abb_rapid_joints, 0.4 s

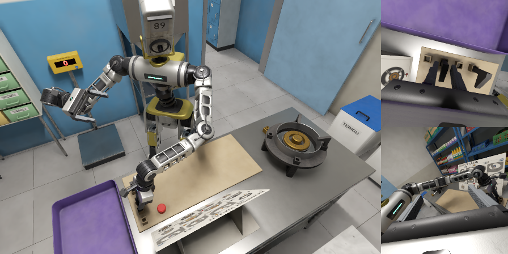R joints 45 36 -10 105 -57 80 -22, 410 -118 402, -6 99 -10, 96 3 -28, 110. L joints 68 16 -63 57 -114 77 -13, 612 89 91, 20 -23 -95, -74 -67 0, 30. Torso joints 471. Base. Camera 941 403 946, -68 -19 -71, -26 97 -1
T_ROB_R: MoveAbsJ [44.5,36.3,-9.8,104.9,-57.0,79.8,-22.5], vmax, fine, tool0;
T_ROB_R: g_MoveTo 110.0;
T_ROB_L: MoveAbsJ [68.3,16.0,-63.2,57.2,-114.4,77.3,-13.0], vmax, fine, tool0;
T_ROB_L: g_MoveTo 29.6;
Set_torso [470.9];
Set_base [0.0,0.0,0.0];

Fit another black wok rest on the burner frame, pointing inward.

T_ROB_L: MoveAbsJ [67.5,15.8,-63.6,56.4,-114.7,76.0,-13.5], vmax, fine, tool0;
Set_base [0.0,0.1,0.0];
